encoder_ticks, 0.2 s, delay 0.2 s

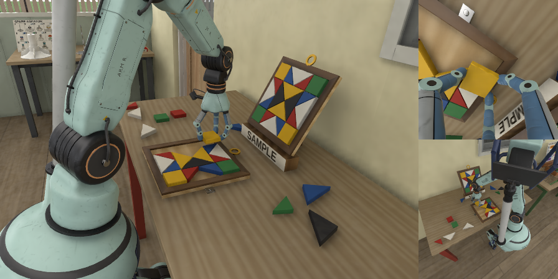R joints -28 9 115 -7 47 30, 351 190 882, 0 0 -100, 100 4 0, 53, tips 0 -51 147, 21 14 147, -22 15 148. Torso joints 155. Base. Camera -18 -606 1323, 36 81 -47, 92 -39 2
1728,2145,3356,1964,2580,2393,53,0,-51,147,21,14,147,-22,15,148,155,0,0,2048

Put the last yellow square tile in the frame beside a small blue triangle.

1702,2164,3340,1963,2575,2447,38,0,-43,147,20,9,146,-20,9,146,155,0,0,2048
